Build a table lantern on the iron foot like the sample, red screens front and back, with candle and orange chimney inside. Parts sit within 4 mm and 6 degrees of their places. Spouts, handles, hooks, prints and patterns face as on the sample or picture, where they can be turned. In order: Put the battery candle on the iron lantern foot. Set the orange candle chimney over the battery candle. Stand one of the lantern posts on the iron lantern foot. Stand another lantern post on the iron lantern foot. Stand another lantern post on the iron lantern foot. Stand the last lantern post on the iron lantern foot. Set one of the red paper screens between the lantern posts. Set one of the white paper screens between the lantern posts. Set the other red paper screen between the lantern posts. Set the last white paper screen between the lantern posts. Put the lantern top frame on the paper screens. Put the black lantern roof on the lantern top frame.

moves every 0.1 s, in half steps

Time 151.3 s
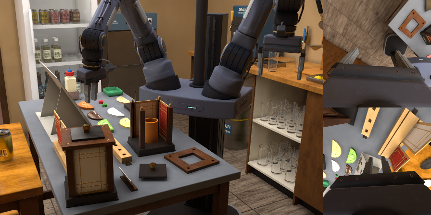C518 R433596572490599512443504418024e459491627 L595562531500600500413500549110e606481605

R426508479501538502500
R425508477502538503500
R427510476504538502500
R425512477504538502500
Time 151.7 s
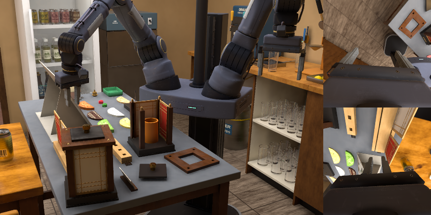C518 R417598567493598517422505437024e454500619 L595562531500600500413500549110e606481605

R428512477503538505500
R440514481503532505500
R452514486502524503500
R472510494501514502500
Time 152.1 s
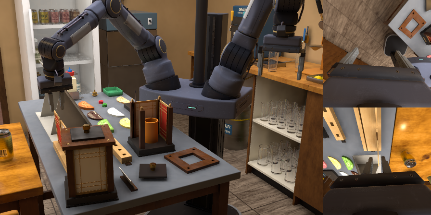C518 R405601563495598521411505455024e448511611 L595562531500600500413500549110e606481605

hold
hold
hold
R503516498
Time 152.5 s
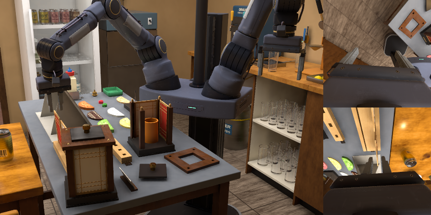C518 R405601563495598521410504456024e448512610 L595562531500600500413500549110e606481605

R505534497e504516483
R504540500
R500534504
R500520507
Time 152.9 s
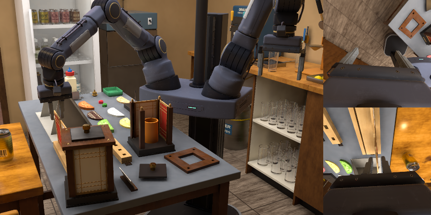C518 R405609563495598521410504456024e448515608 L595562531500600500413500549110e606481605

hold
hold
R501498502500502500476
hold
hold
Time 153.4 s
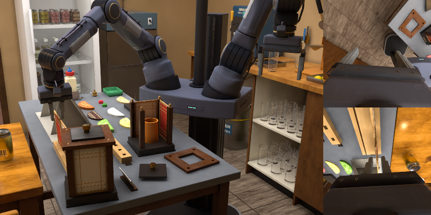C518 R405610563495598521410504457024e448515608 L595562531500600500413500549110e606481605

hold
hold
hold
hold
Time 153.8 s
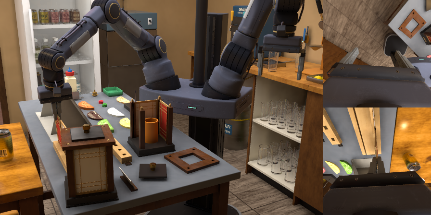C518 R405610563495598521410504457002e448515608 L595562531500600500413500549110e606481605

hold
R498474501
R501448502
R520432509498500501500
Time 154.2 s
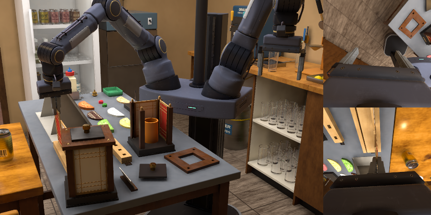C518 R405603563495598521410504457002e448513609 L595562531500600500413500549110e606481605

R545432518
R570432526498502501500
R586438533500504500500
R592438536501504502500
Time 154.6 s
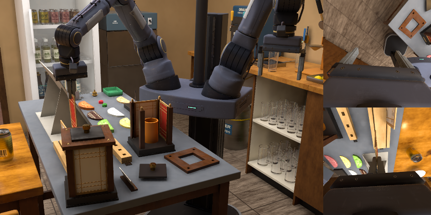C518 R421589568494598520409503458002e457499618 L595562531500600500413500549110e606481605

R589442535
R593440533500504500500
R595440529500504500500
R596440519500504500500
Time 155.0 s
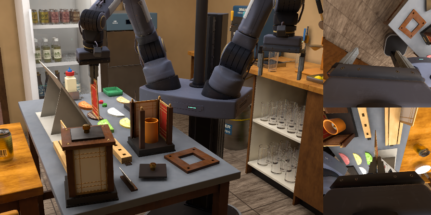C518 R441577574493598520408502460002e466488629 L595562531500600500413500549110e606481605

R596440509500504500500
R597442502501504502500
R599440498
R598444496498504501500
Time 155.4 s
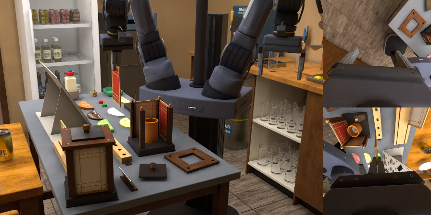C518 R461564574493598520407501462002e473483636 L595562531500600500413500549110e606481605

R598452496
R584480498e533494500
R559512500500502500500
R533518500
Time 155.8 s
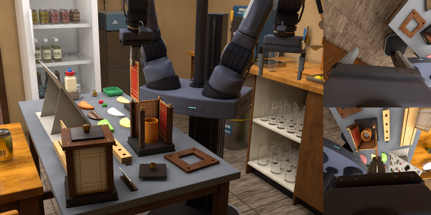C518 R478562573492598520407500464002e479481636 L595562531500600500413500549110e606481605

hold
hold
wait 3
R498498504
hold
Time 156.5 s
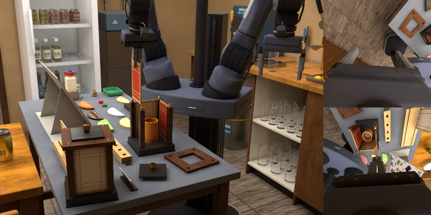C518 R478562572493598520407500464002e480482636 L595562531500600500413500549110e606481605

hold
hold
R501506502501498502500
R504514500
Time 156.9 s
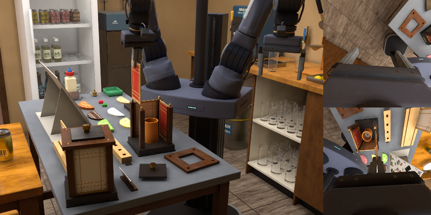C518 R478563572492598520407500464002e480482636 L595562531500600500413500549110e606481605

R504520500
R501520502
R498522504
R499526503
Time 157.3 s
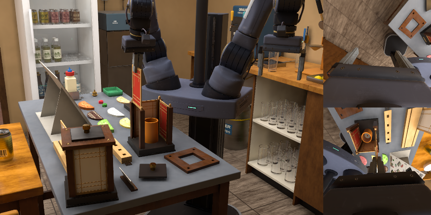C518 R478568572492598520407500464002e480482634 L595562531500600500413500549110e606481605

R499542503
R499558503
R499574503
R499580503
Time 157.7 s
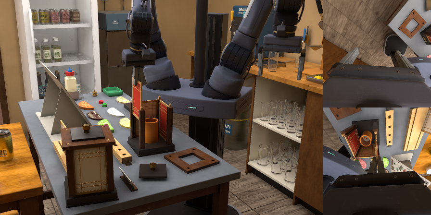C518 R478581572492598520407500464002e481484629 L595562531500600500413500549110e606481605

R499580503500502500500
R499580503
R499576503
R499570503
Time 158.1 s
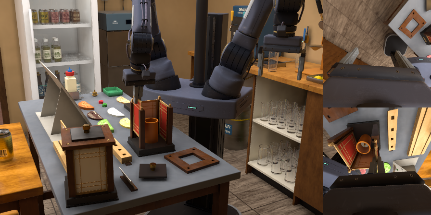C518 R478597572492597521406500465002e481489620 L595562531500600500413500549110e606481605

R499552503
R499538503
R499518503499500498500
hold
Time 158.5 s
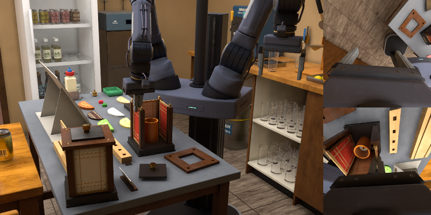C518 R478605572492598520406500465002e481492616 L595562531500600500413500549110e606481605

hold
R499502503500500500522
hold
hold
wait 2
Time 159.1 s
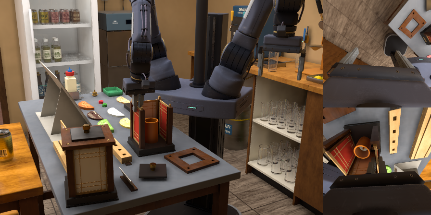C518 R478605572492598521406500465009e481492615 L595562531500600500413500549110e606481605

hold
hold
hold
hold
R499472503
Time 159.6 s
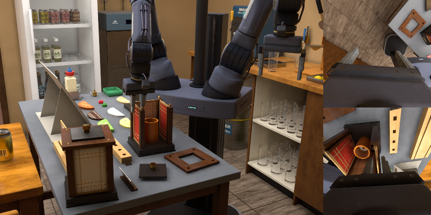C518 R478605572492598521406500465024e481492615 L595562531500600500413500549110e606481605

R496448500
R475444487496500498500
R450462471495498496500
R427482457494498494500e471512488
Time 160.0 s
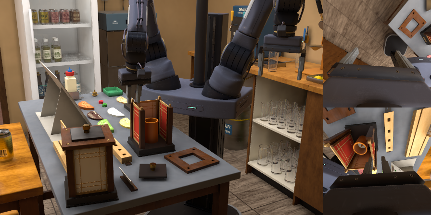C518 R473595569493598518407501464024e478490620 L595562531500600500413500549110e606481605

R415500450494496494500
R411508448492496495500
R411508448492496495500
R409508447491496494500
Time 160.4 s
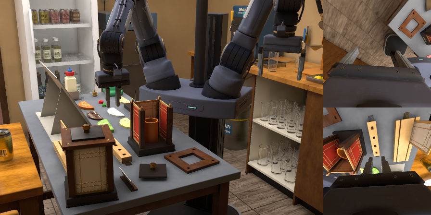C518 R455596558497599514408503461024e470495614 L595562531500600500413500549110e606481605

R409510447491496494500
R408510446491496494500
R411508448492496495500
R409508447491496497500
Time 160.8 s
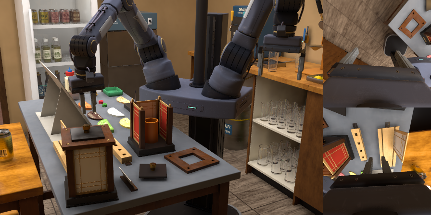C518 R435598546501600508409505458024e459506608 L595562531500600500413500549110e606481605

R411510448491498497500
R423512455492498495500
R445512467493498497500
R469506482
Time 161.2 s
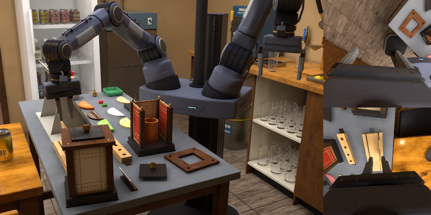C518 R419601536504600503410505456024e450520602 L595562531500600500413500549110e606481605

hold
hold
hold
R501518502
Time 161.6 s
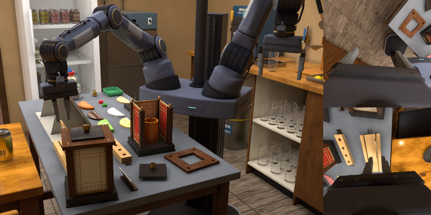C518 R418601535504600502410505456024e450521602 L595562531500600500413500549110e606481605

R504536502499500498500
R504544502
R502536503
R502522503
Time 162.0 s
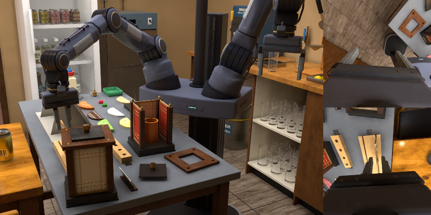C518 R418609535505600502410505456024e449524600 L595562531500600500413500549110e606481605

hold
hold
R501498502498500501476
hold
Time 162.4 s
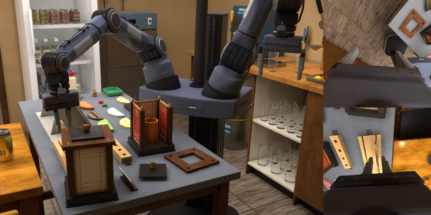C518 R418610535504600502410505456024e449524600 L595562531500600500413500549110e606481605

hold
hold
hold
hold
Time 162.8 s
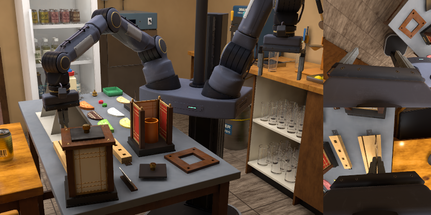C518 R419610535504600502410504456002e449524601 L595562531500600500413500549110e606481605

hold
hold
R498476501
R499452503500502500500
R512434507500510500500
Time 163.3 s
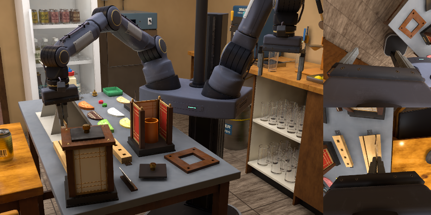C518 R419604536504600502410505458002e449522601 L595562531500600500413500549110e606481605

R528436513501518502500
R544440519501526502500
R556448523501532502500
R561452525501536502500
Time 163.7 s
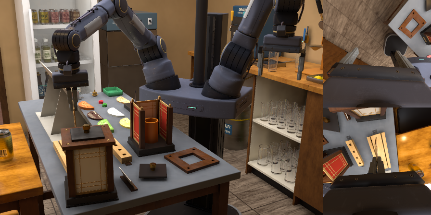C518 R428592539503600501403503477002e455510606 L595562531500600500413500549110e606481605

R558454524501536502500
R560452526500538500500
R560454526500536500500
R561452525501536502500
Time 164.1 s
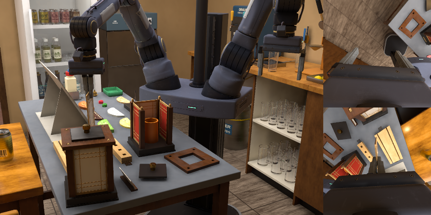C518 R441582544503600501400503504002e463499613 L595562531500600500413500549110e606481605

R558454524501536502500
R560452526500538500500e545464528
R560452526500538500500e543468529
R560452526501536502500
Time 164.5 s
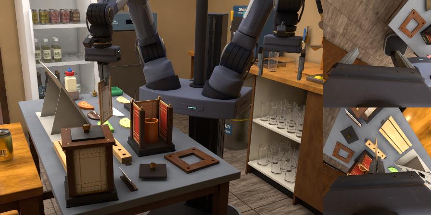C518 R454572548502600500405502531002e472491620 L595562531500600500413500549110e606481605

R560452526501536502500
R560452526501538502500
R558454524500538500500
R560460526500536500500
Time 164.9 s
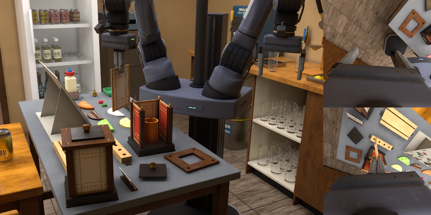C518 R467563553501600500417501556002e479485627 L595562531500600500413500549110e606481605

R558468524500536500500
R560480526501536502500
R560492526501536502500
R560498526500536500500
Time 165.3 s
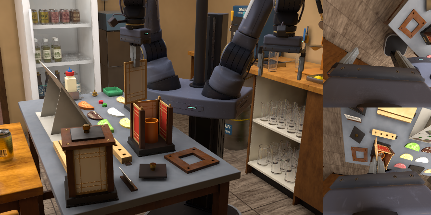C518 R480559558500600501435500576002e486482633 L595562531500600500413500549110e606481605

R557500525498536501500
R557500525498536501500
R557502525500536500500
R549510521500532500500
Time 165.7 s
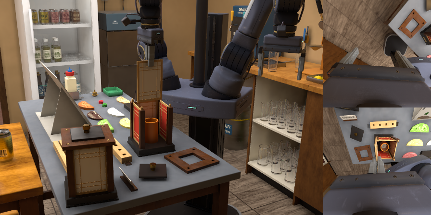C518 R492560562500600500457500590002e491480638 L595562531500600500413500549110e606481605

R537520517500524500500
R521514510500514500500
hold
hold
